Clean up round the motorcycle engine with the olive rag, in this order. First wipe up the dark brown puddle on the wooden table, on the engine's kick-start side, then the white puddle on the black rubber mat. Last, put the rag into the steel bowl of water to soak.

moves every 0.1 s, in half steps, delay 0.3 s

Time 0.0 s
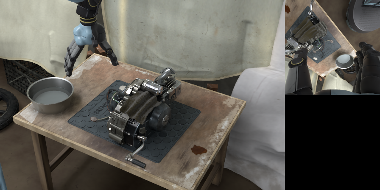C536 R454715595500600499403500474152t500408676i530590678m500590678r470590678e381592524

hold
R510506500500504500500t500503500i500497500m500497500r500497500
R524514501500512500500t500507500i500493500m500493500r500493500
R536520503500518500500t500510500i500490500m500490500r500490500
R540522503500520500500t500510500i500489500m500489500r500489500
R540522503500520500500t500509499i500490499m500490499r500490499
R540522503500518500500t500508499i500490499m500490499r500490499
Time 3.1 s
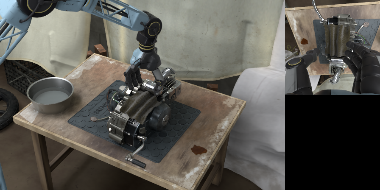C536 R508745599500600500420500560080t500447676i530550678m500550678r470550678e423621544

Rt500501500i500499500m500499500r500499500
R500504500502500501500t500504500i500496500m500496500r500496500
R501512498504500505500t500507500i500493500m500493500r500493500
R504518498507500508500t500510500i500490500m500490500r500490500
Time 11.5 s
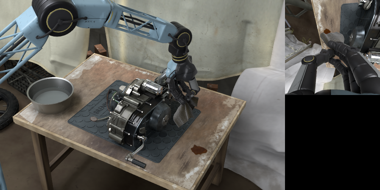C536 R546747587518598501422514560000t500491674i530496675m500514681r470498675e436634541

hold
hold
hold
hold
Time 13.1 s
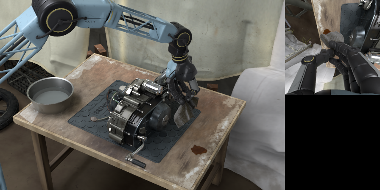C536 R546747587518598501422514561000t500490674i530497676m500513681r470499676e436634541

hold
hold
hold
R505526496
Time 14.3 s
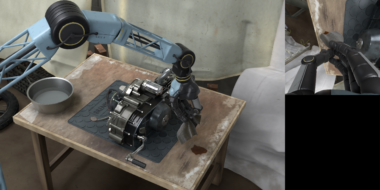C536 R551773584518598501422513561000t500490674i530496676m500513681r470498676e446649542

R529580479t500517491i500496498m500480492r500496498
R532576479t500516492i500498499m500481492r500497499
R530568480t500517491i500498499r500498499
R526552482t500519490i500498499m500479491r500498499
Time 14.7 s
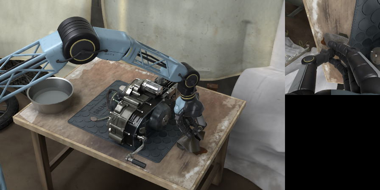C536 R556788580518598501421513560000t500491674i530494674m500513681r470496674e452659542

R523536487
R521516512t500516492i500500499m500480492r500500499
R517504533t500511495i500503502m500482493r500503502
R500506530t500510495i500504502
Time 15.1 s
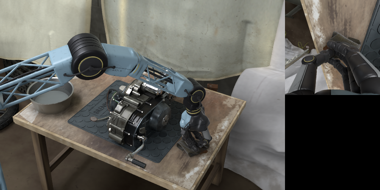C536 R563802576518598501421513560000t500492674i530491673m500514681r470493673e458674540

R478502508t500513493i500502501r500502501
R466504479t500515492i500499499m500480492r500499499
R463504456t500517490i500497498m500479491r500497498
R482504448t500518490m500478491
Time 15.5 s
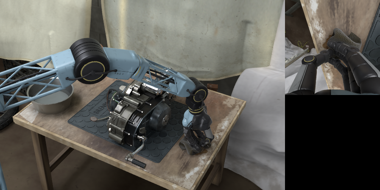C536 R564803580518598502422514561000t500491674i530494674m500514681r470495674e458676543

R506504456
R529504485i500499500
R543504513
R539504538
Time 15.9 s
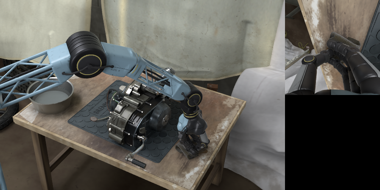C536 R560803572519598502422514561000t500492674i530491672m500514681r470493673e457670538

R526502545
R500504533
R478504508
R464502477
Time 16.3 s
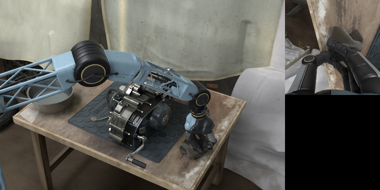C536 R568803577518598502422513561000t500492674i530491673m500514681r470493673e460680541

R464504455
R482502445
R506502456
R529504485
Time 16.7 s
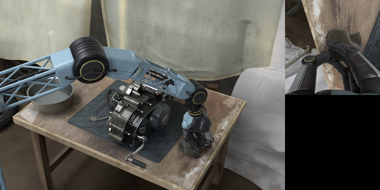C536 R563803575519598502422514561000t500492674i530491673m500514681r470493673e458673539

R543504513
R540504536
R524502547
R500504533
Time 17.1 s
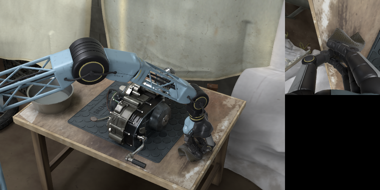C536 R566803570518598502422513561000t500492674i530491673m500514681r470493673e459674536

R480502510
R466502476
R466504453
R483502447
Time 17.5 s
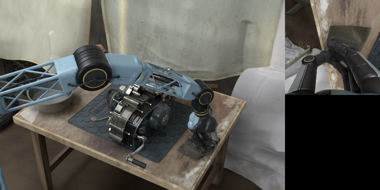C536 R569803577518598502422514561000t500492674i530491673m500514681r470493673e460681540

R505504458
R529504485
R545502514
R542504537
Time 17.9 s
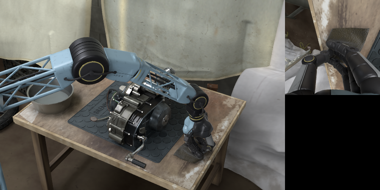C536 R565803569519598502422514560000t500492674i530491673m500514681r470493673e459674536

R524502547
R499502534
R478502516
R476502504
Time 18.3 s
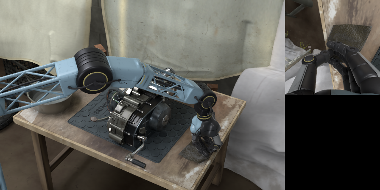C536 R573803572518598502422513561000t500492674i530491673m500514681r470493673e461683537

hold
hold
hold
R482504478
